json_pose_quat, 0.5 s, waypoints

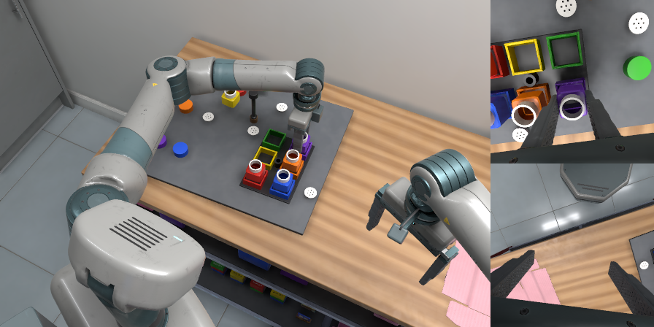R 509 -115 1098, 0 0 -100, 0 100 0, 128. L 651 318 865, 0 0 -100, 87 50 0, 43. Base. Camera 68 -253 1958, 31 46 -83, 81 -59 -2
{"right": {"position": [0.509, -0.115, 1.098], "rotation": [0.001, 0.000, -1.000, 0.001], "gripper": 0.128}, "left": {"position": [0.651, 0.318, 0.865], "rotation": [0.001, -0.502, -0.865, -0.001], "gripper": 0.043}, "base": [0.000, 0.000, 0.000]}

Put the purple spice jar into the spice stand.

{"right": {"rotation": [0.001, 0.000, -1.000, 0.002]}, "left": {"position": [0.651, 0.318, 0.866], "rotation": [0.002, -0.503, -0.865, -0.001], "gripper": 0.058}}
